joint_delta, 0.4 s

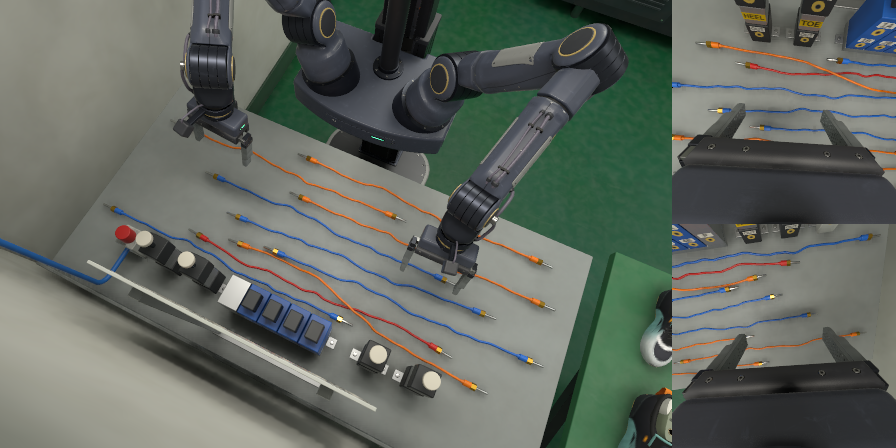R joints 4 19 25 89 -36 75 32, 487 -196 257, 16 -8 -98, -6 -100 7, 110. L joints 44 25 46 97 -48 48 20, 534 322 167, 39 0 -92, 0 -100 0, 110. Torso joints 525. Base. Camera 812 226 1060, -32 -15 -94, -43 90 0

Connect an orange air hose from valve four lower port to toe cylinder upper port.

R668555613594350294550500 L500500500501500499500500 B500500500
